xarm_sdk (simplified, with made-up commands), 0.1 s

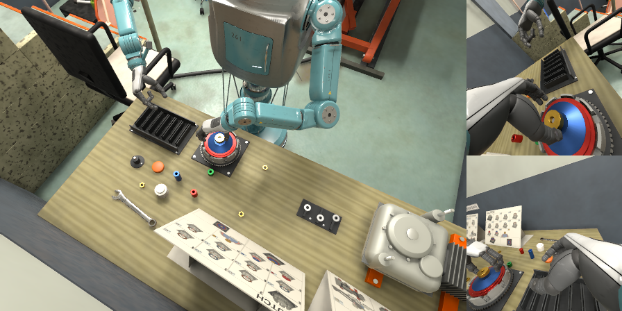R 477 -194 176, 0 79 -62, 100 0 0, 28, tips 15 17 124, 15 76 125, 6 43 74. L 485 42 106, 0 0 -100, -40 92 0, 65, tips 15 -6 124, 24 -86 126, 6 -86 126. Base. Camera 897 343 977, -39 -21 -90, -47 88 -1
right.set_servo_cartesian([477.0, -193.6, 175.6, -179.9, -52.0, 89.7])
right.set_gripper_position(247)
right.move_thumb(15.2, 17.1, 123.9)
right.move_index(15.2, 76.5, 125.1)
right.move_middle(6.2, 43.4, 74.2)
left.set_servo_cartesian([484.8, 41.9, 106.0, 179.9, 0.0, -156.7])
left.set_gripper_position(579)
left.move_thumb(15.3, -5.6, 124.3)
left.move_index(23.5, -85.8, 125.5)
left.move_middle(6.2, -86.2, 125.7)
base.move(0.0, 0.0, 0.0)

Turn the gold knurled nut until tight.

right.move_thumb(15.0, 17.5, 123.9)
right.move_index(15.1, 75.9, 125.1)
right.move_middle(6.2, 43.5, 74.3)
left.set_servo_cartesian([505.6, 35.7, 106.8, 179.9, 0.0, -150.8])
left.set_gripper_position(476)
left.move_thumb(15.0, -7.0, 124.4)
left.move_index(23.6, -85.3, 125.4)
left.move_middle(6.2, -86.4, 125.8)
base.move(0.2, -0.1, 0.0)
